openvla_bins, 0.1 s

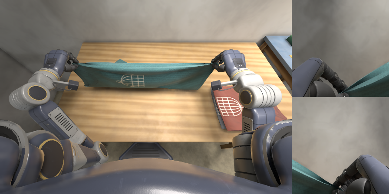R 305 -152 510, 0 -19 98, 0 -98 -19, 0, tips 15 36 125, 21 52 126, 2 50 126, -12 47 122, -27 49 109. L -311 -151 508, 0 -18 98, 1 98 18, 1, tips 16 -35 125, 21 -51 126, 9 -51 127, -12 -47 122, -28 -49 109. Base. Head 0 62. Camera 1433, 0 -47 -88

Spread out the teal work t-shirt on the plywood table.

128 131 129 128 128 128 0 128 128 128 128 128 128 128 128 128 128 128 128 128 128 128 128 132 129 128 128 128 0 128 128 128 128 128 128 128 128 128 128 128 128 128 128 128 128 128 128 128 128
